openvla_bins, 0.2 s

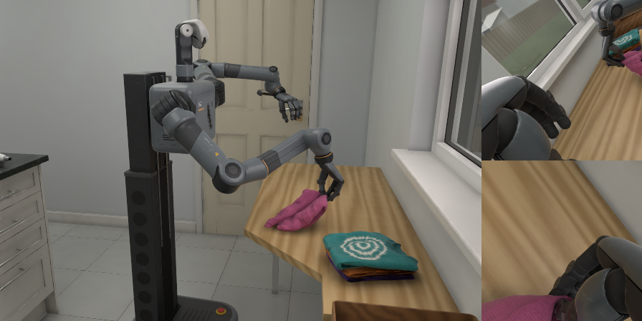R 300 128 1487, -33 92 20, 93 29 21, 0, tips 14 45 121, 24 56 125, 6 58 126, -13 49 121. L 231 -199 1928, 19 98 -3, -52 12 85, 35, tips 16 -21 124, 26 -73 125, 6 -73 125, -15 -73 121. Base. Camera 614, 0 -97 -26

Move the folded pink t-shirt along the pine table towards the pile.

131 131 129 128 128 129 0 128 128 128 128 128 128 128 128 128 128 128 128 128 128 128 128 128 128 94 128 128 128 128 128 128 128 128 128 128 128 128 128 128 128
